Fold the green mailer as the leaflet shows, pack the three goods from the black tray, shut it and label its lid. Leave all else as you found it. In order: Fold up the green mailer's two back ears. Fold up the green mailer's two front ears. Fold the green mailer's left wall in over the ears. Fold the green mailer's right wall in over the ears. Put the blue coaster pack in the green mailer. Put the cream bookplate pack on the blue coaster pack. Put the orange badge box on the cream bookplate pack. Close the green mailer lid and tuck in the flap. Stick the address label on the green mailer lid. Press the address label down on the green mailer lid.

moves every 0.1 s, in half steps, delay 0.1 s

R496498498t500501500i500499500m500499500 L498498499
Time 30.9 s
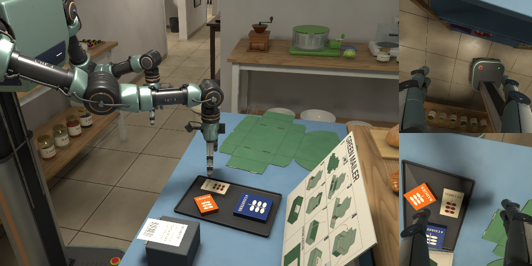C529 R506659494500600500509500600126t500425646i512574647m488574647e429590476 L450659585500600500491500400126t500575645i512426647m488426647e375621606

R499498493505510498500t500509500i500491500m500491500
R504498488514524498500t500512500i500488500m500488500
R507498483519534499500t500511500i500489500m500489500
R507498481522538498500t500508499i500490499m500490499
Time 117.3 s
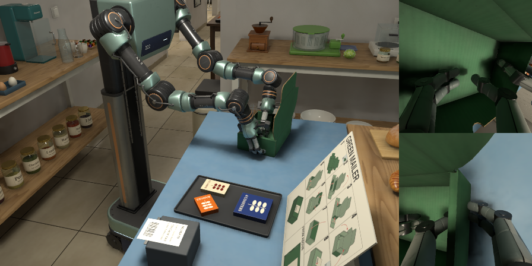C529 R556678538544589509463528411005t500488642i512510644m488510644e459631566 L563678569481583448470444422020t500519646i512482647m488482647e510622645

R499492506510492476500t500518491
R501492507502494479500
R503490508499496484500
R503486508
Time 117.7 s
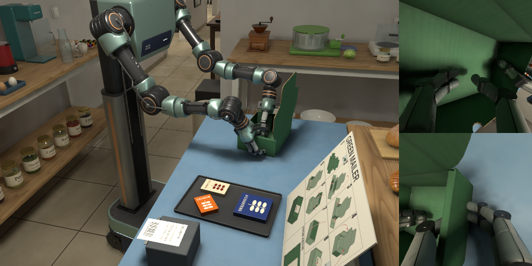C529 R556678538555582517472537412006t500486644i512510645m488510644e453634564 L563678569481583448470445422020t500519646i512482647m488482647e510622646

R503486508501498494500
Li500488504
Lm500485504
hold
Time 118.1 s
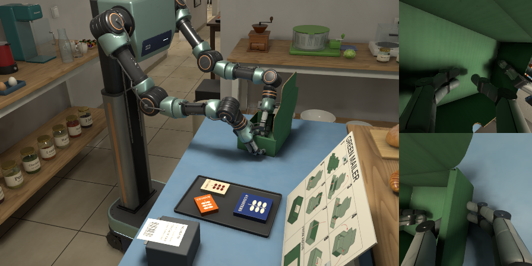C529 R556678538557581516473537411006t500486644i512510645m488509644e451635564 L563678569481583448470445422020t500519646i512482647m488482647e510622646

hold
R504492509491502486500 Li500488503
R503496511481504476500
R501496512475506471500t500520489m500482491 Lm500485503
R501498512474506468500
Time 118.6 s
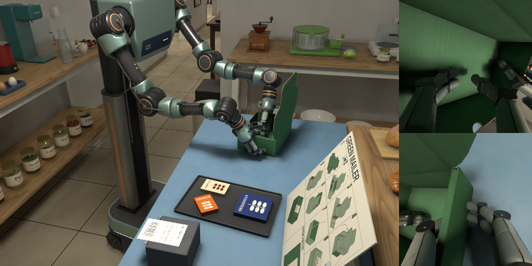C529 R556678538562578509473532409006t500486644i512509645m488509644e448638568 L563678569481583448470445422020t500519646i512482647m488482647e510622646

R502500510478504468500
R502502510483500468500
R501504507486498470500 Li500489503
R501508507487498473500 Lm500486503
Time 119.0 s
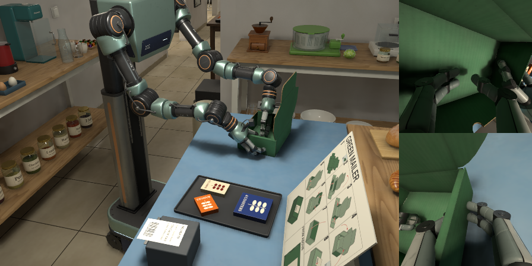C529 R556677539576565495475522406005t500487643i512509645m488509643e440642577 L563677569481583448470445422020t500519646i512482647m488482647e510622646

R502512505489496474500
R502516505489492474500t500515492i500483491m500485494
Rt500511495i500486493m500488496
Rt500510495i500489496m500491498
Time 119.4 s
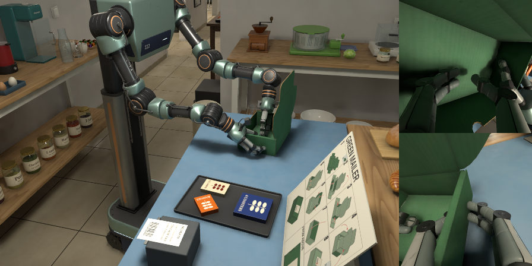C529 R556677539581557489474518405005t500488643i512510645m488509643e437643580 L563677569481583447470444423020t500519646i512482647m488482647e510622646

R501518503t500508496i500490496m500492498
R501516503t500507497i500491497m500492498
R498512504496490487500t500505498i500492497m500493498
R498510504498490490500t500505498
